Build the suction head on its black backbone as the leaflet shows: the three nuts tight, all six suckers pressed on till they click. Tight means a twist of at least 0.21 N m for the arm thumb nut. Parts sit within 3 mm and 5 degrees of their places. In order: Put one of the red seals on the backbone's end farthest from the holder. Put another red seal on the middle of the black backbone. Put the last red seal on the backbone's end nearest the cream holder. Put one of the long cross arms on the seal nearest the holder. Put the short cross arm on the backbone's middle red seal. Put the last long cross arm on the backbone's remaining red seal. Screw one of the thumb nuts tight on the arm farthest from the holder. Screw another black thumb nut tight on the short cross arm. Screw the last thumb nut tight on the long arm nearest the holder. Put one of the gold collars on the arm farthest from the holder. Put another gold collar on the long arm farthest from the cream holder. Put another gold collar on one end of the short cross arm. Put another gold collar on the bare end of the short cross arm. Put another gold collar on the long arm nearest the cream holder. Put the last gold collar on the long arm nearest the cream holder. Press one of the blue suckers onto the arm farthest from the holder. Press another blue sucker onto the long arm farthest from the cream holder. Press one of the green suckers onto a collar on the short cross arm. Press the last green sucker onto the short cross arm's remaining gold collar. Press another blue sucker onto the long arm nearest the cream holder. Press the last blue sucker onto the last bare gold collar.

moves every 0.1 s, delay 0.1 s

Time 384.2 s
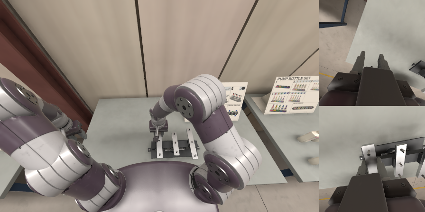C551 R499662327500600500600500505030e523548296 L392651317500600500594500534040e426542285

R501500499
R500502498499501500500
R500503497
R500503497
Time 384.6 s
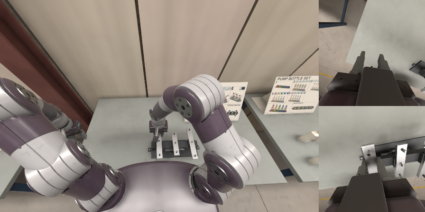C551 R498664327500600500600500504030e522549297 L392651317500600500594500534040e426542285

R500503497
R500504498
R501504499
R501504499
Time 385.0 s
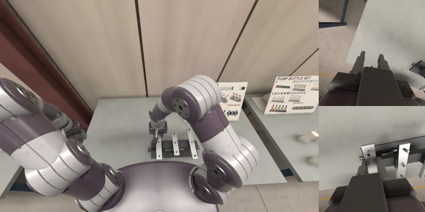C551 R498666326500600500600500504030e521550298 L392651317500600500594500534040e426542285

R501504499
R501504499
R501504499
R501504499
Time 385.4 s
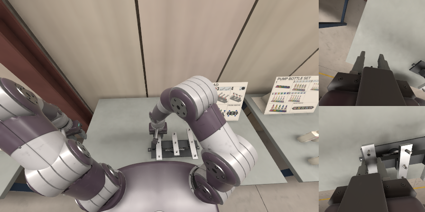C551 R498668326500600500600500504030e520551299 L392651317500600500594500534040e426542285

R501504499
R501504499
R501504498
R501504498
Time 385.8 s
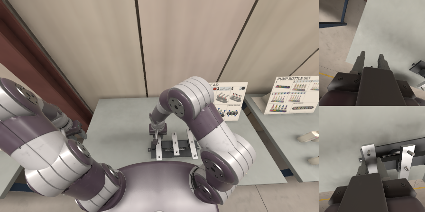C551 R498671326500600500600500504030e519553300 L392651317500600500594500534040e426542285

R501504499
R501504500
R501503499
hold
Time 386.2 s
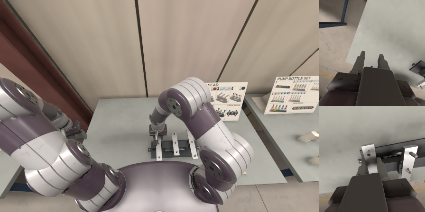C551 R498672326500600499600500504030e518554301 L392651317500600500594500534040e426542285

hold
R501499499
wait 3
R501499499500500500514
R501499499500500500511
hold
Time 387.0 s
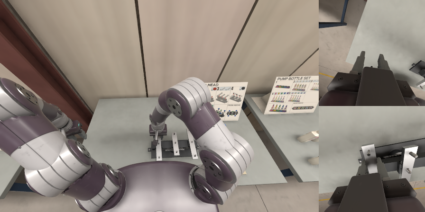C551 R498672326500600500600500504040e518554301 L392651317500600500594500534040e426542285

hold
R501498499
R501493499
R501485499
R501475499
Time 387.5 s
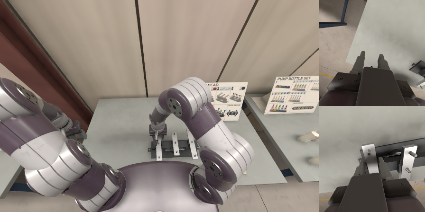C551 R498670326500600499600500504041e520552300 L392651317500600500594500534040e426542285

R502471499
R502476499
R501485499
R501493499500500500500
